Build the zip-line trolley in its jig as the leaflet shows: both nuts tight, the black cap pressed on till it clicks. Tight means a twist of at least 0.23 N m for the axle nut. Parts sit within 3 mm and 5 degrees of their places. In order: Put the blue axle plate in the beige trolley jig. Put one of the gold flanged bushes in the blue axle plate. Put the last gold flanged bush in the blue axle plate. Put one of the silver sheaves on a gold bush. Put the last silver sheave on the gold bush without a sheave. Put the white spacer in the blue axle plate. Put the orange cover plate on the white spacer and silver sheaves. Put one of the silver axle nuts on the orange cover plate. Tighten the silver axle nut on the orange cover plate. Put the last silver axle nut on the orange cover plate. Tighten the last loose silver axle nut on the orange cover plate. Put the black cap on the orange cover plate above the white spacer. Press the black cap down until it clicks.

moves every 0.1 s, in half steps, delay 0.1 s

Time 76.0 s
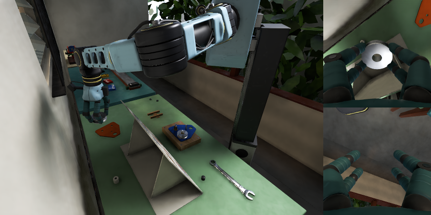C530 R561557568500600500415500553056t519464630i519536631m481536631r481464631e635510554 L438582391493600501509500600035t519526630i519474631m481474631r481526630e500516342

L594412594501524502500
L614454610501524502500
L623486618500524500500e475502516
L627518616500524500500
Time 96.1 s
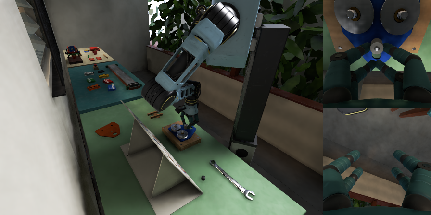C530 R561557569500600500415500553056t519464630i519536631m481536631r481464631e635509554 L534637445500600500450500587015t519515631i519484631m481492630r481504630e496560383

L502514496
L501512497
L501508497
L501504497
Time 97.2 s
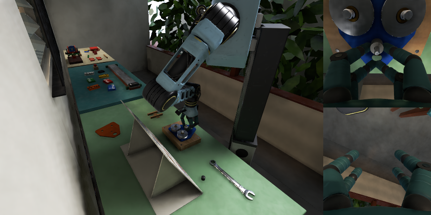C530 R561557569500600500415500553066t519459632i519540633m481540632r481459632e635509554 L534640445500600500450500587015t519515631i519484631m481492630r481504630e497561383

Rm500519498
Rt500491498i500510498m500510498
hold
hold
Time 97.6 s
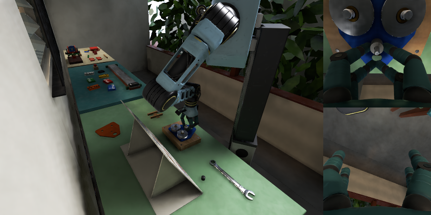C530 R561557569500600500415500553112t518435632i519564632m481565632r481436632e635509554 L534640445500600500450500587015t519515631i519484631m481492630r481504630e497561383

R488514493500498500500t500505500i500495500m500494500r500505500 Lt500494498i500510497m500507497r500493497
R475532490500496500500t500512500i500489500m500488500r500511500 Lt500498499i500503499m500502499r500498499
R454558484500494500500i500489500m500488500r500511500 Lt500501500i500499500m500499500r500501500
R438578481500492500500t500511499i500490499m500489499r500510499 L501496497t500503500i500497500m500497500r500503500
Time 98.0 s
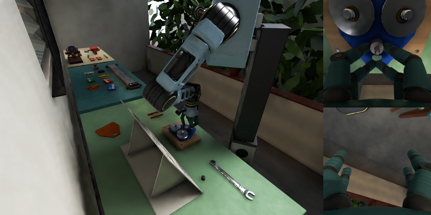C530 R558561568500600500415500552100t519443632i519559632m481558632r481442632e634509555 L534640445500600500450500587017t519516631i519483631m481491630r481504630e497561383

R420598475501488502500t500511499i500490499m500489499r500510499 L501484497t500505500i500495500m500495500r500505500
R409614473501486502500t500512495i500490499m500489496r500510498 L499464498t500509500i500491500m500489501r500516501
R402622470501486502500t500513488i500489493m500488489r500512492 L496434498t500506500i500495500m500489501r500516501e480480494
R398626468501486502500t500507491i500487487m500489488r500514486 L491408497t500502500i500499500m500491501e472470490
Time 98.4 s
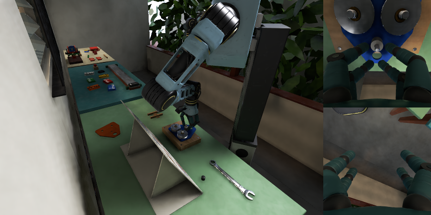C530 R545578565501600500411501546074t519457629i519547631m481545629r481454630e622509565 L534636445500600500450500587030t519523631i519477631m481484630r481513630e496560382

R398628468500486504500t500505492i500493491m500494491r500506491 L466384491i500501500r500507500e463454479
R400628467500484504500t500504495i500495492m500494493r500505492 L438370485e457438463
R400628467500484504500t500501499i500499500m500499499r500500501 L412364478e456420450
R400628467502484503500t500504499i500494499m500494499r500506499 L397366473m500499500e460410442
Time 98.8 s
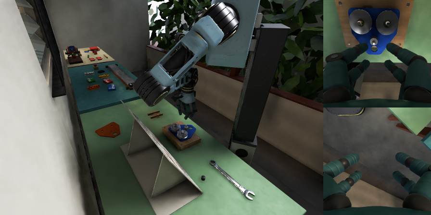C530 R527600561501600500408502539056t519465618i519537620m481535618r481464619e599515573 L527616444500600500450500587030t519523631i519477631m481478631r481522631e491553379

R400626470502486503500t500501500i500498500m500498500r500502500 L387370473
R403622472502486503500t500505498i500494498m500493498r500507497 L385372472
R414608474500488504500t500506498i500491497m500490497r500509497e386556464 L382374471
R427592476500488504500t500507497i500489496m500490496r500510496e407552460 L382374471
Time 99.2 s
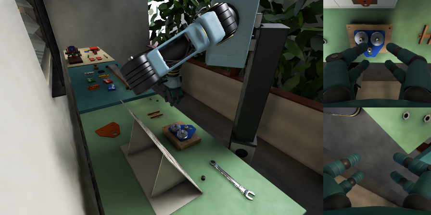C530 R510622556502600500405502531048t519468617i519533620m481531617r481468619e576525572 L508595440500600500450500587030t519523631i519477631m481477631r481523631e485538369

R443568482t500497500i500503498m500505500r500496499e428542463 L382374471
R459550488502494503500m500508501 L384372468
R477528494 L389376450
L400384426
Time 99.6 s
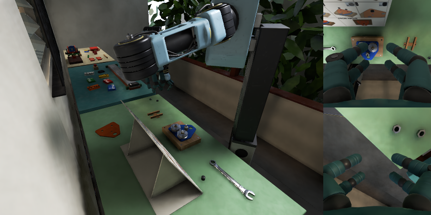C530 R501634554501600500404501527048t519468617i519531617m481531617r481469617e562533566 L487574436500600500450500587030t519523631i519477631m481477631r481523631e485524360

L426408393
L455432360
L486460338
L504480326
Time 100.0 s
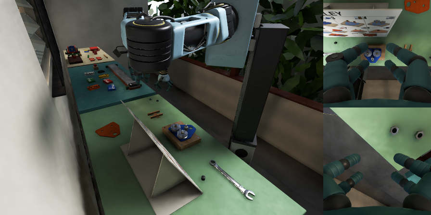C530 R500635554501600500403500526051t519467617i519534617m481533617r481466617e561534565 L475559418500600501450500587030t519523631i519477631m481477631r481523631e494514347

L516492326
L521496329e675452442
L521498348
L519498371
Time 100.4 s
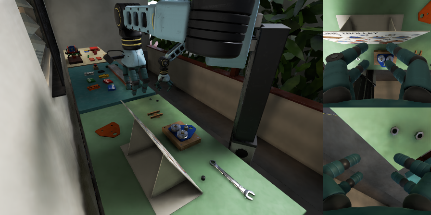C530 R500634553500600501403500526051t519467617i519534617m481533617r481466617e561534565 L476558388500600501450499587030t519523631i519477631m481477631r481523631e523505331

L516498399
L512498426
L509498454
hold
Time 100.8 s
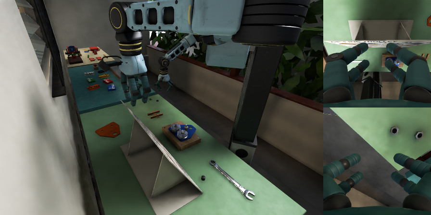C530 R500634553500600500403500526051t519467617i519534617m481533617r481466617e561534565 L478557372500600501450499587030t519523631i519477631m481477631r481523631e541501329

hold
hold
L503500501
hold
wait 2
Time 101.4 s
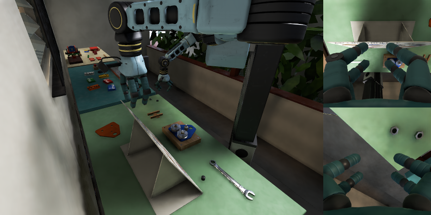C530 R500634553500600501403500526051t519467617i519534617m481533617r481466617e561534565 L478558370500600500450500587030t519523631i519477631m481477631r481523631e543500329

L504498502
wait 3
R502500499
L503500501 B501499504
B503497512
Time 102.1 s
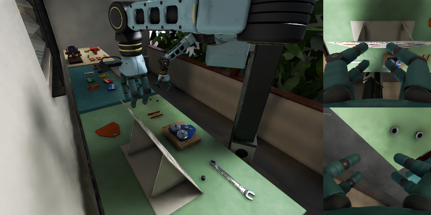C530 R500634553500600501403500526051t519467617i519534617m481533617r481466617e561534565 L479557371500600500450500587030t519523631i519477631m481477631r481523631e543500329

B504494521
B506491530
B508488539
B510486546
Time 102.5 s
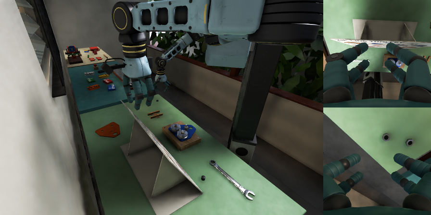C530 R493634551500600501402500520051t519467617i519534617m481533617r481466617e553534566 L482558367500600500445500584030t519523631i519477631m481477631r481523631e549500330

B511484553
B513483560
B514481566
B516480570
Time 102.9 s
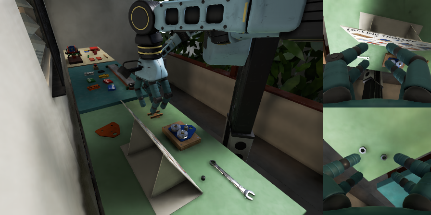C530 R475635544500600501400500505051t519467617i519534617m481533617r481466617e532534568 L494557361500600500433500574030t519523631i519477631m481477631r481523631e566500334

B517478574
B517478578
B517477580
B518477581
